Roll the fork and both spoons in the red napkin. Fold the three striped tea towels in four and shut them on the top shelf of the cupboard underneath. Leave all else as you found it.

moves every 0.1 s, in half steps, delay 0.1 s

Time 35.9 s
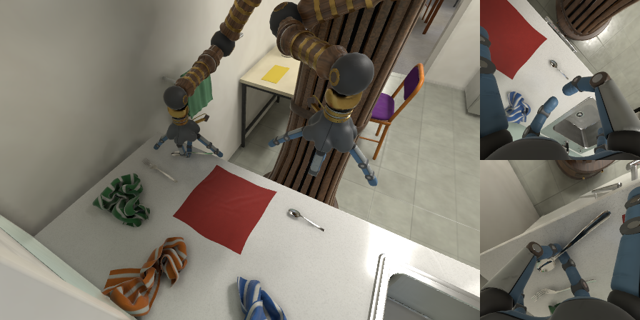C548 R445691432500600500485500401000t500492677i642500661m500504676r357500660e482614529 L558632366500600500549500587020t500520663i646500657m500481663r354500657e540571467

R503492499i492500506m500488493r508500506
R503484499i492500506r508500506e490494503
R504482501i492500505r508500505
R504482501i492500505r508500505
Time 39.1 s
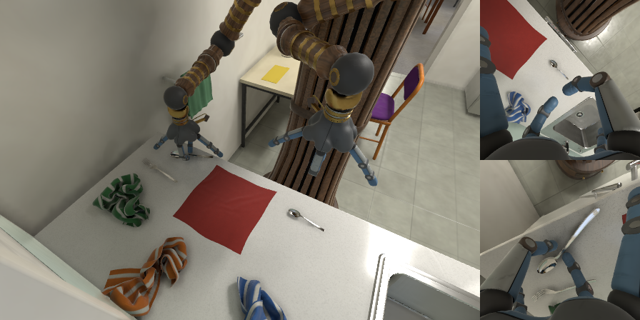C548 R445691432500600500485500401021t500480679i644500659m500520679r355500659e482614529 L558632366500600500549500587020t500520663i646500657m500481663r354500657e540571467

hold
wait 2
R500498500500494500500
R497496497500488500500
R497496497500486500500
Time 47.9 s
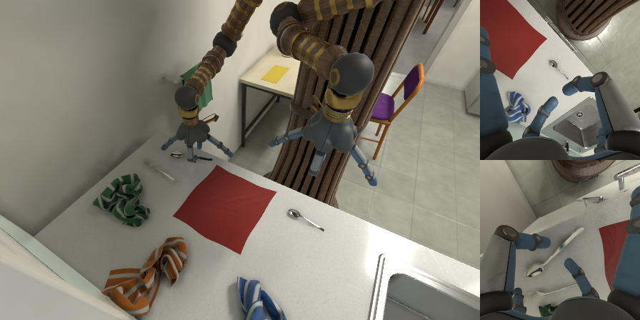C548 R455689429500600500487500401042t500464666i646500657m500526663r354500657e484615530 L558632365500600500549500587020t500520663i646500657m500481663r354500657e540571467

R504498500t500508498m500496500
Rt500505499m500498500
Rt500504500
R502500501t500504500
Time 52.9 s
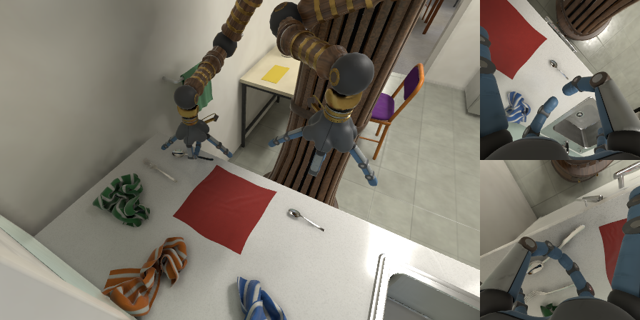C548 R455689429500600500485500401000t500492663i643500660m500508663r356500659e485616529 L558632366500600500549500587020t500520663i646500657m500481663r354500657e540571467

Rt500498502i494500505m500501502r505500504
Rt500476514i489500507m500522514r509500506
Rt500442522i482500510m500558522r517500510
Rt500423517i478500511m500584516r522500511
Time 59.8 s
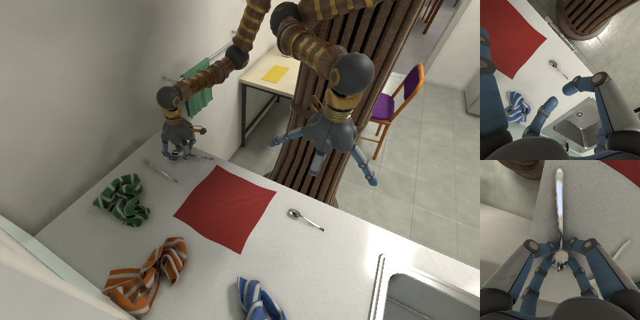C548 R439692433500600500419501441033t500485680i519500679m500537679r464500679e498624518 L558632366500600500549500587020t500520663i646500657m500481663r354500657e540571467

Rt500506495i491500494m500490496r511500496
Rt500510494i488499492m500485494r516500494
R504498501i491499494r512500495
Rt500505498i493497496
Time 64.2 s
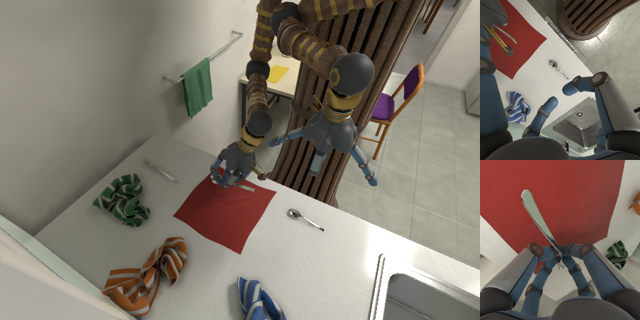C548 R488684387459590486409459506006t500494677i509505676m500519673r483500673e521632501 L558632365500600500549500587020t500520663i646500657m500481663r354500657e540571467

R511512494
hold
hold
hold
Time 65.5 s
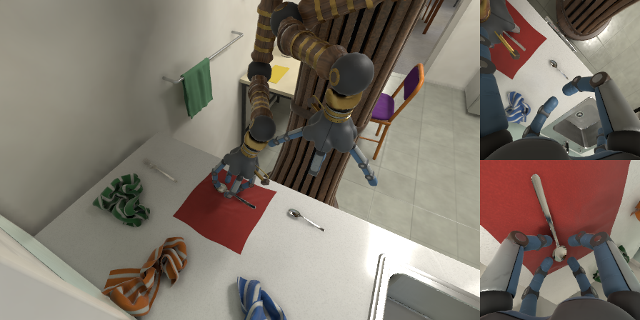C548 R490687385459590485409459505052t500465679i535500679m500537679r464500678e522632499 L558632366500600500549500587020t500520663i646500657m500481663r354500657e540571467

hold
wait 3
R504484501
R504468501
R499462502503498497500
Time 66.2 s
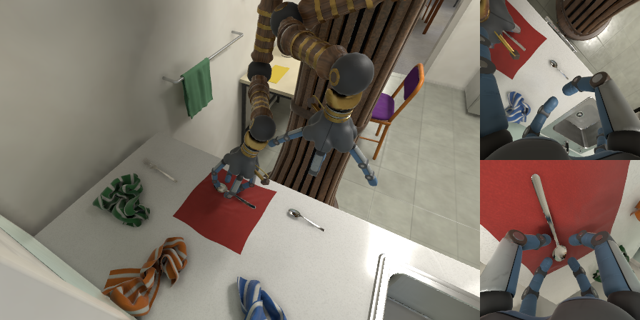C548 R490686386459590486409459505057t500462679i537500679m500538679r462500679e522632499 L558632365500600500549500587020t500520663i646500657m500481663r354500657e540571467

R492462505505496491500
R483464506506492483500
R474468507510490478500
R469472508511490476500
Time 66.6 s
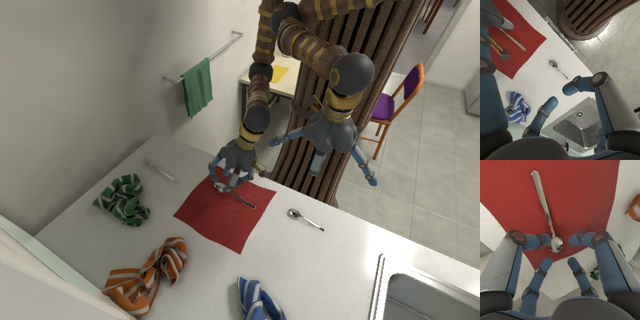C548 R488678387466593487406466501057t500462679i537500679m500538679r462500679e524632497 L558632366500600500549500587020t500520663i646500657m500481663r354500657e540571467

R469476508510490478500
R483486506508494486500
hold
R504498501
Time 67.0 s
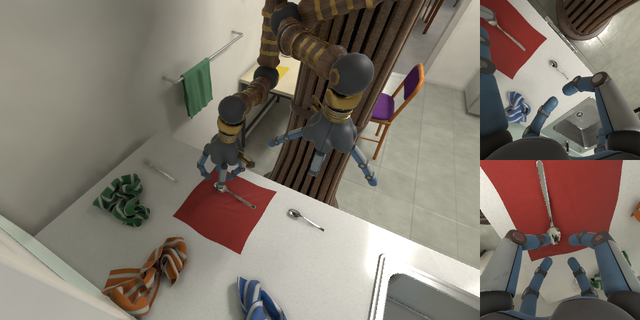C548 R482673388482598492402481492057t500462679i537500679m500538679r462500679e530632488 L558632365500600500549500587020t500520663i646500657m500481663r354500657e540571467

hold
hold
hold
R497498501t500503500i497500500m500497500r503500500
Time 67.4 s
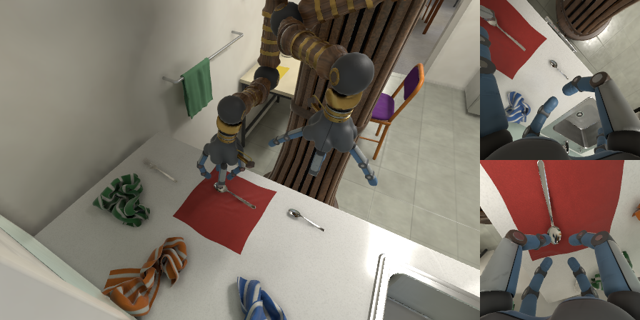C548 R482673388481598493402481492057t500462679i537500679m500538679r462500679e530632488 L558632366500600500549500587020t500520663i646500657m500481663r354500657e540571468

Rt500505500i495500500m500495500r505500500
Rt500505500i495500500r505500500
Rt500502499i497500499m500498499r503500499
Rt500505498i492500497m500493497r508500497
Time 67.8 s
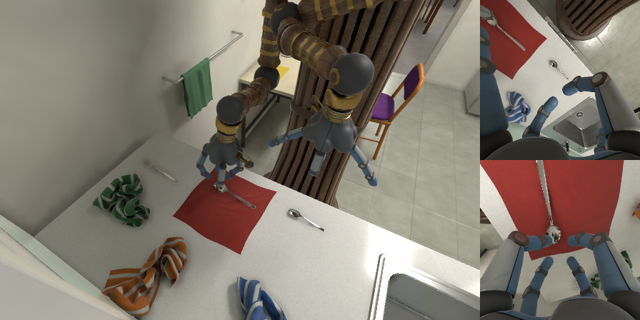C548 R482673388481598493402481492050t500465679i534500679m500535679r465500679e530632488 L558632365500600500549500587020t500520663i646500657m500481663r354500657e540571467

Rt500502499i498500499m500498499r503500499
Rt500505499i493500498m500493498r507500498
Rt500507497i490500496m500490496r509500496
Rt500508497i488500495m500488495r511500495 L503498499500498500500
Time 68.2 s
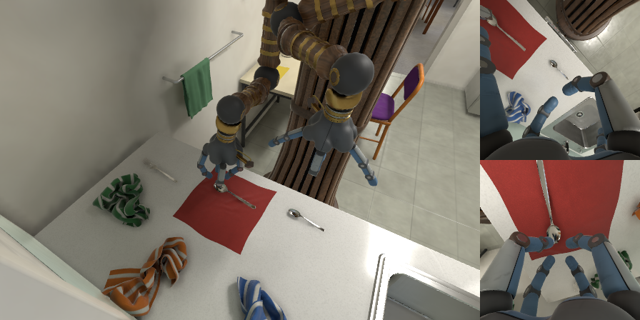C548 R482673388481598493402481492041t500469678i529500677m500530677r471500677e530632488 L558632366500600500549500587020t500520663i646500657m500481663r354500657e540571468

Rt500496502i506500503m500505503r494500503 L503498497
L504496495498496499500e503508497
L505496493496494499500e507514498
L505494493496492499500e506514496
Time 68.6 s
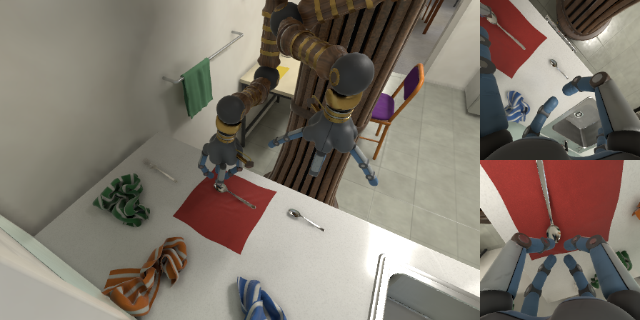C548 R482673388481598493402481492037t500470678i527500678m500527677r473500678e530632488 L558631365501600500547500588020t500520663i646500657m500481663r354500657e540571467

L505492491496492500500e505512493
Rr499500500 L504492489496490500500e507516494
L505492487494488498500e509518493
L503492486494486498500e509520493
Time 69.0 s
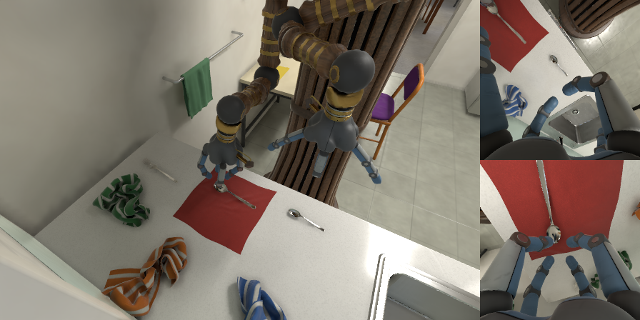C548 R482673388481598493402481492044t500468679i531500679m500531679r469500679e530632488 L558630363502600497541502591020t500520663i646500657m500481663r354500657e541574467

L503490486494486500500e509520493
L505488487494486500500e512524492
L503486486492484499500e514524492
L504486484492482499500e514526492
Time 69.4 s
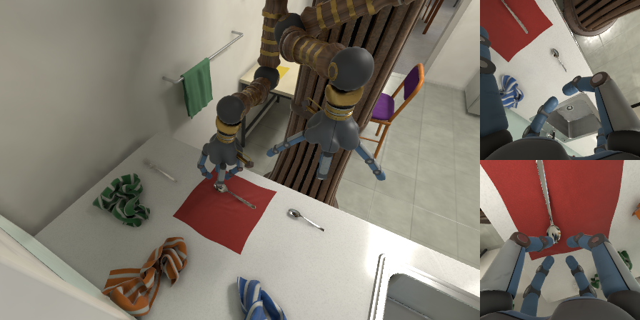C548 R482673388481598493402481492044t500468679i531500679m500531679r468500679e530632488 L558628359504600493531506595020t500520663i646500657m500481663r354500657e544579466

L503486486492480499500e516526491
L501484485491480501500e518528492
L501484485489478500500e518528492
L501482485489478500500e518530492
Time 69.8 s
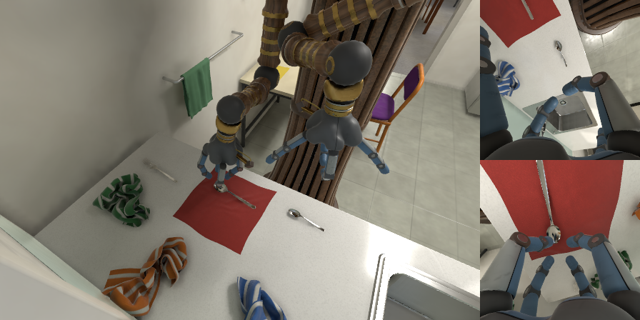C548 R482673388481598493402481492044t500468679i531500679m500531679r468500679e530632488 L558625356506599487517512598020t500520663i646500657m500481663r354500657e548584465

L499482487489478502500e521530491
L499482487489476502500e521530489
L498480489489474502500e522532487
L498480489486474503500e526534488
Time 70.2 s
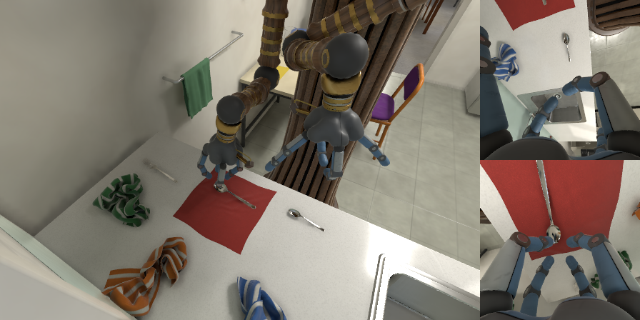C548 R482673388481598493402481492044t500468679i531500679m500531679r468500679e530632488 L557621352509598480499520598020t500520663i646500657m500481663r354500657e552591463

L497480490485474505500e528534489
L497478492485474505500e527534485
L497478492485474505500e530534484
L496480494485472507500e530534484
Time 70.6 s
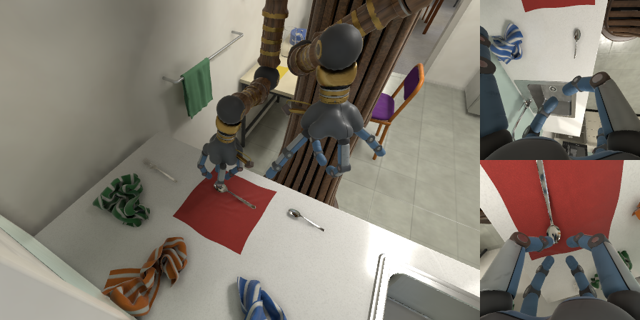C548 R482673388481598493402481492044t500468679i531500679m500531679r468500679e530632488 L556616350511595472479530593020t500520663i646500657m500481663r354500657e558598461

L493480497485472507500e532534484
L493480497484472509500e533534481
L492480499484472509500e533532481
L493482502483472511500e536534479
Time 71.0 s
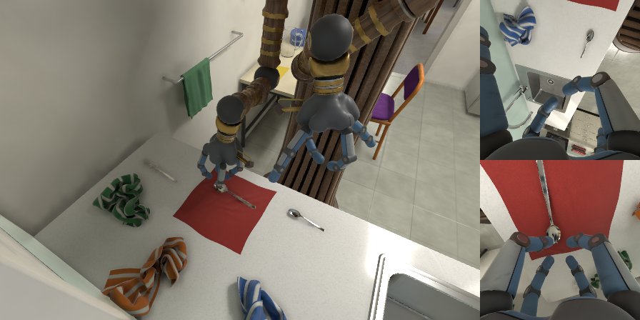C548 R482673388481598493402481492044t500468679i531500679m500531679r468500679e530632488 L554612348514592463458539582020t500520663i646500657m500481663r354500657e566606458

L492482503482474513500e538534478
L494480504481474512500e542534475
L497480503479474509500e544536470
L501478498476476506500e547536462
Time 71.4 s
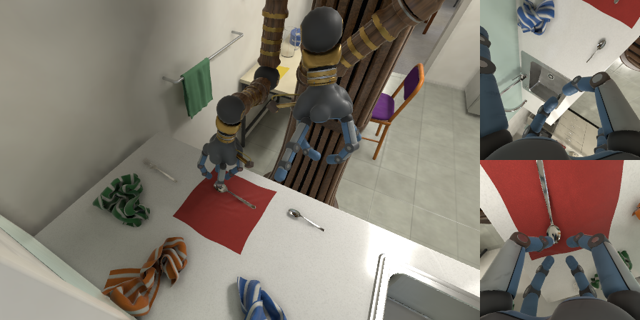C548 R482673388481598493402481492044t500468679i531500679m500531679r468500679e530632488 L552607349515587454439545565020t500520663i646500657m500481663r354500657e574613454

L507476492474482501500e546536458
L515476489474490494500e548534454
L521474484475494488500e548532452
L523474483473496486500e551528451
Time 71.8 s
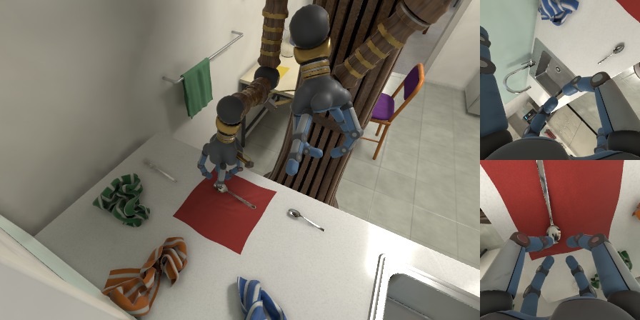C548 R482673388481598493402481492044t500468679i531500679m500531679r468500679e530632488 L553602347522577440431556546020t500520663i646500657m500481663r354500657e585621445

L525476484472498483500e553528450
L528476489473500481500e557526451
L527478491474500479500e558522454
L527482497474500479500e561518457
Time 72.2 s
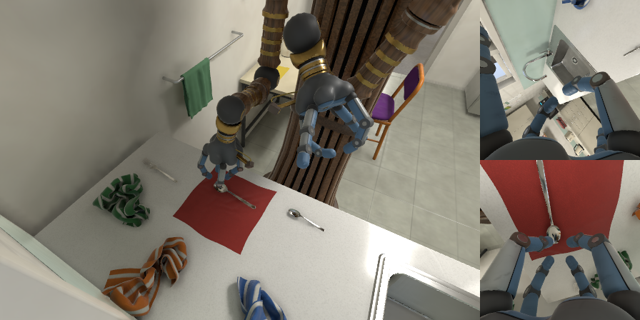C548 R482673388481598493402481492044t500468679i531500679m500531679r468500679e530632488 L557597343531562428437570533020t500520663i646500657m500481663r354500657e597627434

L525484501476500480500e562516460
L526486504476502480500e564514462
L528490506476502480500e567512464
L525494512476502480500
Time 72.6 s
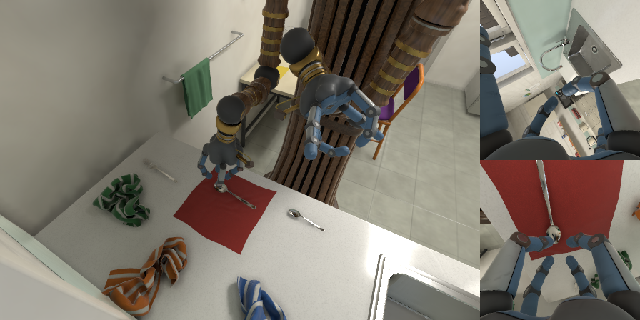C548 R482673388481598493402481492044t500468679i531500679m500531679r468500679e530632488 L564592342539539417450585517020t500520663i646500657m500481663r354500657e612631425

L525498514477502481500
L522506515480506480500
L511530511490512475500e572500478
L485570499507522471500e561498491
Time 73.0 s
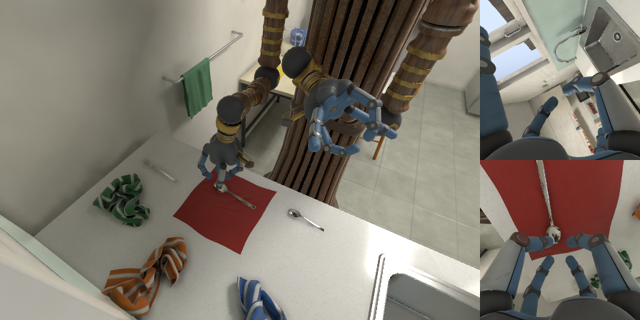C548 R482673388481598493402481492044t500468679i531500679m500531679r468500679e530632488 L569591345541518411465593503020t500520663i646500657m500481663r354500657e628632417

L463602490527528469500e543500499
L455612489538528474500e521500502
L453608493540526479500e509500505
L455606500541526483500e506500507
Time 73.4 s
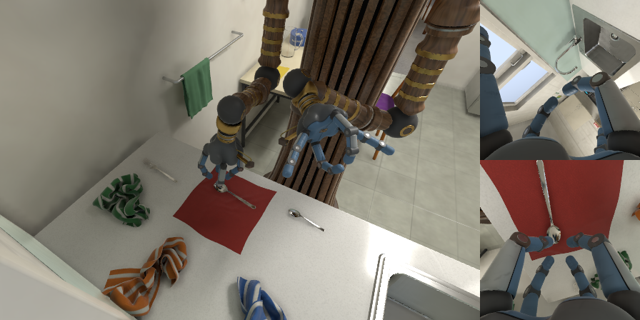C548 R482673388481598493402481492044t500468679i531500679m500531679r468500679e530632487 L562610343528524407487597521020t500520663i646500657m500481663r354500657e638632416

L460604508540524485500e506500507
L467602513538522489500e506500507
L475598516540520492500
L483590517538516495500
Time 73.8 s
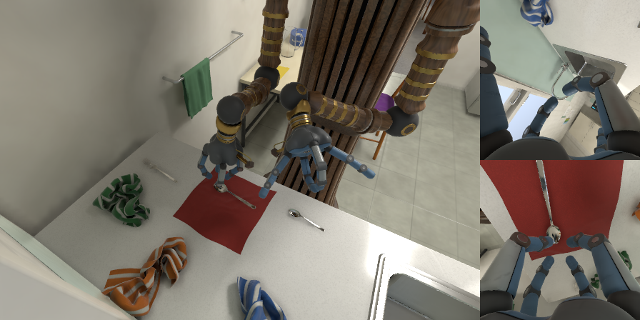C548 R482673388481598493402481492044t500468679i531500679m500531679r468500679e530632488 L553635344517547413505588548020t500520663i646500657m500481663r354500657e640632418

L492580516537510499500
L499570513536504501500
L508558507535496505500
L512548507534492507500
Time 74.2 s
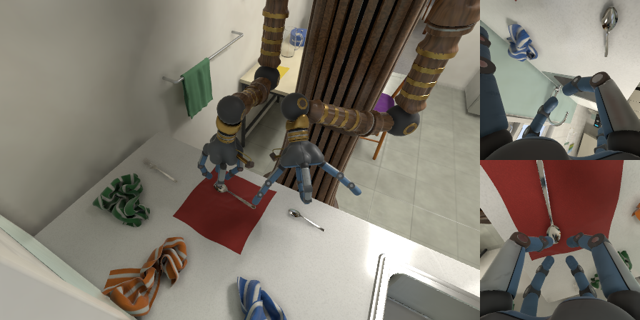C548 R482673388481598493402481492044t500468679i531500679m500531679r468500679e530632488 L550654347512568428511571569020t500520663i646500657m500481663r354500657e640632418

L515540506533490508500e494500493
L515534506531488510500e493500491
L513528505529488509500e491500495
L514524508527486508500e490500498
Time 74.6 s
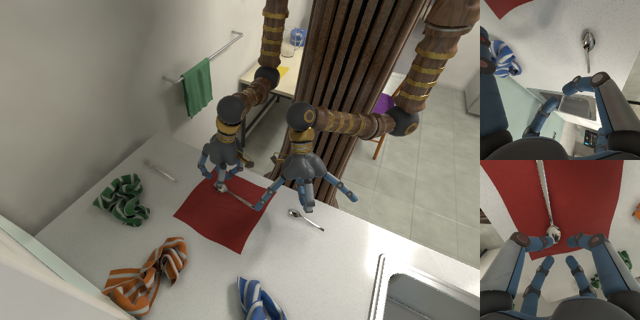C548 R482673388481598493402481492044t500468679i531500679m500531679r468500679e530632488 L553664349512584447502553585020t500520663i646500657m500481663r354500657e640632418

L511520511525488507500e490500498
L509516510525490507500e491500496
L509512510523490507500e491500496
L507510509521490508500e492500499
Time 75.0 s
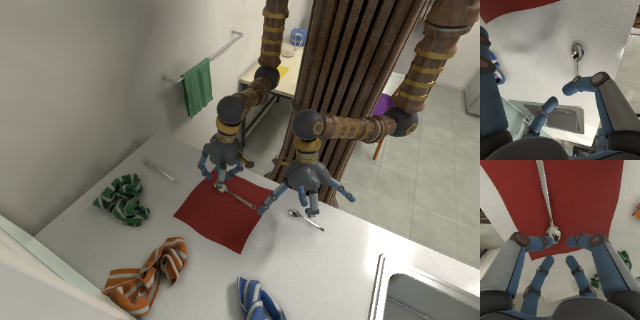C548 R482673388481598493402481492044t500468679i531500679m500531679r468500679e530632488 L555669351511593465491536593020t500520663i646500657m500481663r354500657e639632417

L505508510521492508500e492502499
L505504510519492507500e493502497
L505502510517492506500
L505502508515494506500
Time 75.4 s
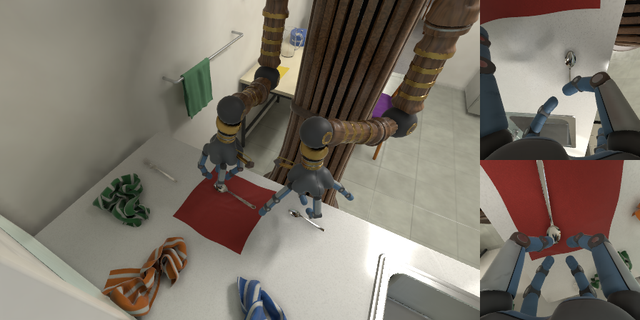C548 R482673388481598493402481492044t500468679i531500679m500531679r468500679e530632488 L556671354508598480483521596020t500520663i646500657m500481663r354500657e638632416

L503502508515494506500
L503500510513494505500
L502498507511496506500
L502498507509496505500
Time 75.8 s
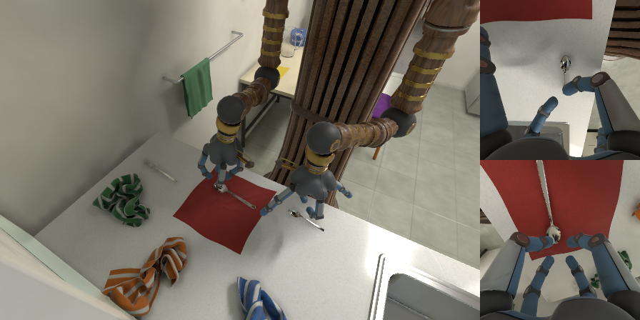C548 R482673388481598493402481492044t500468679i531500679m500531679r468500679e530632488 L556672355504599490478510597020t500520663i646500657m500481663r354500657e637632417

L502498507509496504500
L502498505507498503500e496500494
L500498504506498502500e498498493
L500498504
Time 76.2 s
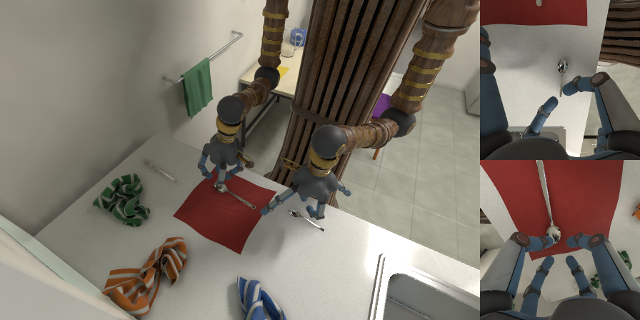C548 R482673388481598493402481492044t500468679i531500679m500531679r468500679e530632488 L556672357501600498475503597020t500520663i646500657m500481663r354500657e637632416

L501498503502500501500
L501498503502500501500
L501498503
hold
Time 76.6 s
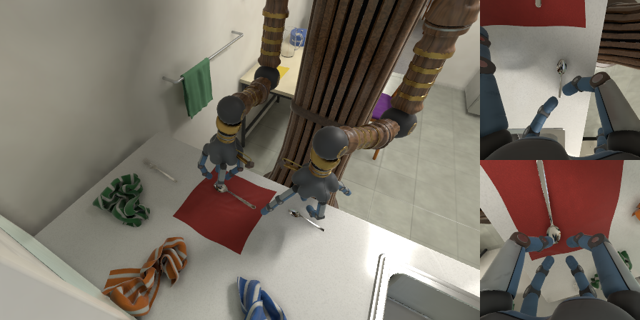C548 R482673388481598493402481492044t500468679i531500679m500531679r468500679e530632488 L556672357500600500475500597020t500520663i646500657m500481663r354500657e637632416

hold
hold
hold
L499498504
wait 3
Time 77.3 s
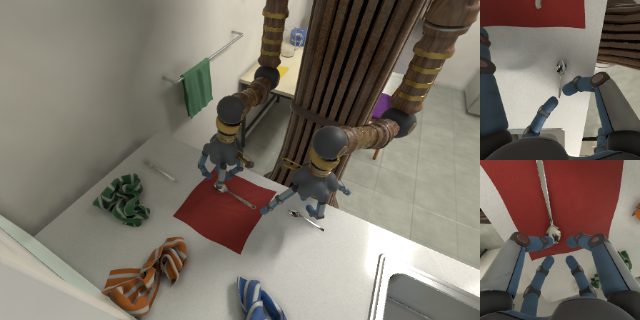C548 R482673388481598493402481492044t500468679i531500679m500531679r468500679e530632488 L556672358500600500475500597020t500520663i646500657m500481663r354500657e637632416

R479500509501498498500
R456500515502496494500
R439500520504496491500
R432500521504494489500
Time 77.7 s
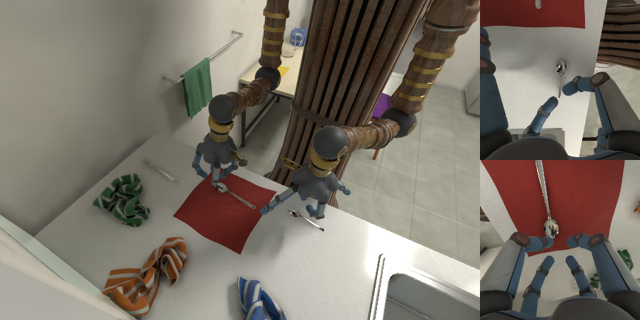C548 R476673390484599494402484490044t500468679i531500679m500531679r468500679e530632486 L556672358500600500475500597020t500520663i646500657m500481663r354500657e637632416

R427500523505494487500e521490427
R422500526506494489500e518484415
R422502526506494489500
R419502527506494489500
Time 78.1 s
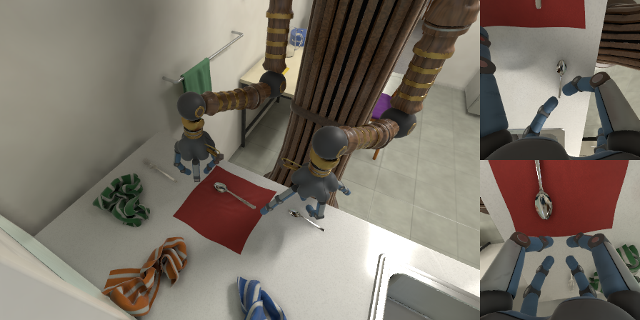C548 R459674395494600497401494485044t500468679i531500679m500531679r468500679e534630472 L556672358500600500475500597020t500520663i646500657m500481663r354500657e637632416

R421504528505496493500
R421506528503498497500
R422510530
R424510531
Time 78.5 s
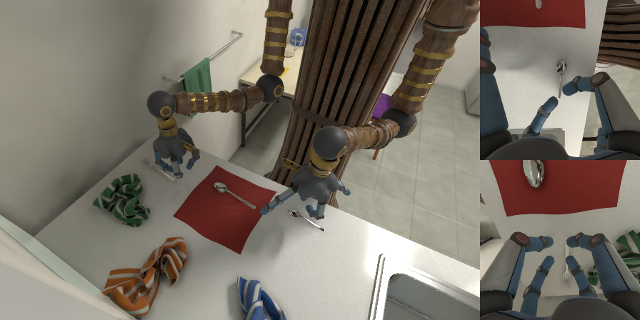C548 R442676401501600500402501482044t500468679i531500679m500531679r468500679e529625456 L556672357500600500475500597020t500520663i646500657m500481663r354500657e637632416

R427512530
R431512529
R439512526e466484472
R447510522
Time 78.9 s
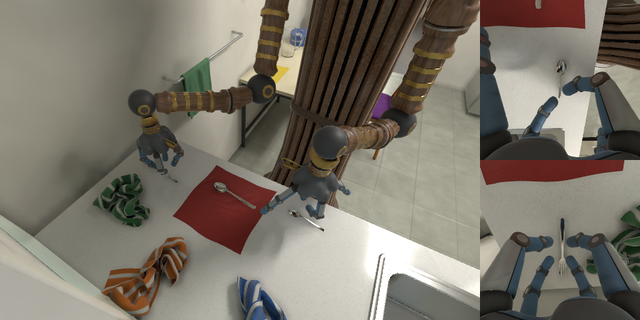C548 R426679407501600500402501482044t500468679i531500679m500531679r468500679e521622450 L556672358500600500475500597020t500520663i646500657m500481663r354500657e637632416

R459506519
R469504514
R484502509
hold
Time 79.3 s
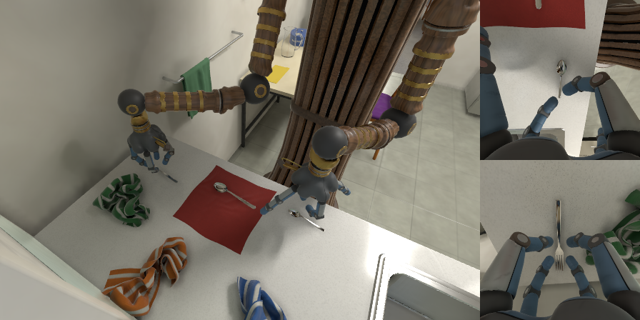C548 R417681410500600500402500482044t500468679i531500679m500531679r468500679e515619446 L556672358500600500475500597020t500520663i646500657m500481663r354500657e637632416

hold
hold
R502504501
R502512501
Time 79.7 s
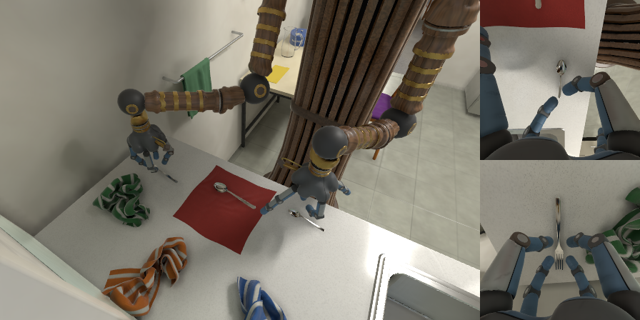C548 R417681410500600500402500482044t500468679i531500679m500531679r468500679e515619446 L556672358500600500475500597020t500520663i646500657m500481663r354500657e637632416

R503520503
R503526503500498500500
R501528503
R501528503
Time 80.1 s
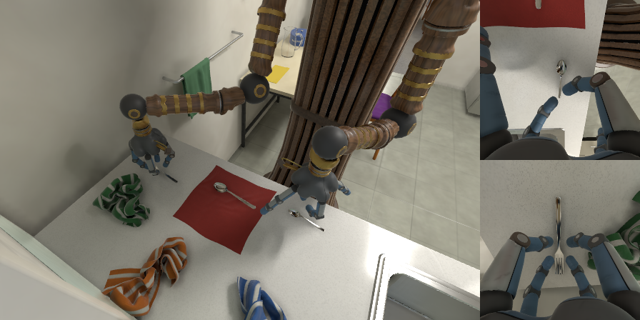C548 R417686410500600500402500481044t500468679i531500679m500531679r468500679e515620447 L556672358500600500475500597020t500520663i646500657m500481663r354500657e637632416

R501524503
R503520503
R503514503
R502508501
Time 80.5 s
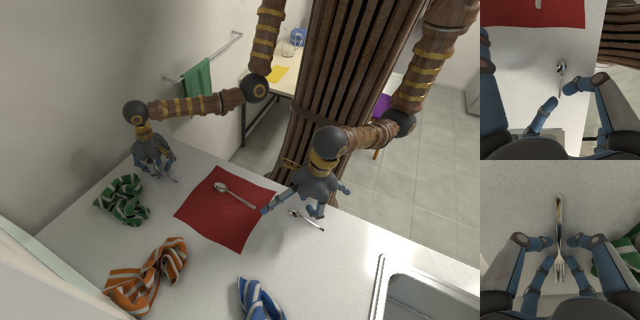C548 R417691411500600500402500481044t500468679i531500679m500531679r468500679e514620448 L556672358500600500475500597020t500520663i646500657m500481663r354500657e637632416

hold
Ri501500500
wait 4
R501500503
hold
hold
Rt500503500i497500500m500497500r503500500
Rt500505500i495500500m500495500r505500500
